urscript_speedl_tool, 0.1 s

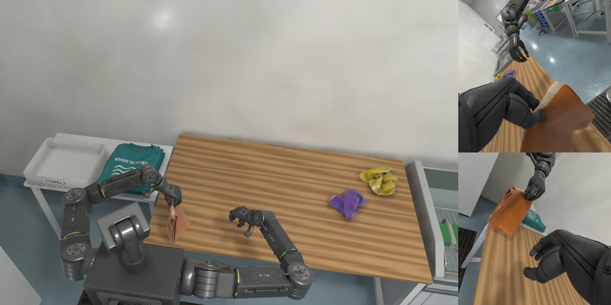R 73 1398 926, -16 98 14, -71 -21 67, 22, tips 13 22 104, 18 57 105, 3 57 105, -10 57 102, -24 59 92. L -198 1375 999, 2 100 0, -99 2 13, 4, tips 14 -24 105, 18 -40 105, 7 -41 105, -10 -39 103, -23 -40 92. Base. Camera 1651, 2 72 69, 100 -3 0

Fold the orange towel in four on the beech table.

speedl(in_tool([0.000, 0.000, 0.000, 0.00, 0.00, 0.00]), a=5) # right
rq_move(184) # right
set_thumb([0.000, 0.000, 0.000]) # right
set_index([0.000, 0.000, 0.000]) # right
set_middle([0.000, 0.000, 0.000]) # right
set_ring([0.000, 0.000, 0.000]) # right
set_little([0.000, 0.000, 0.000]) # right
speedl(in_tool([0.000, 0.000, 0.000, 0.00, 0.00, 0.00]), a=5) # left
rq_move(255) # left
set_thumb([0.000, 0.000, 0.000]) # left
set_index([0.000, 0.000, 0.000]) # left
set_middle([0.000, 0.000, 0.000]) # left
set_ring([0.000, 0.000, 0.000]) # left
set_little([0.000, 0.000, 0.000]) # left
set_base([0.000, 0.000, 0.00])
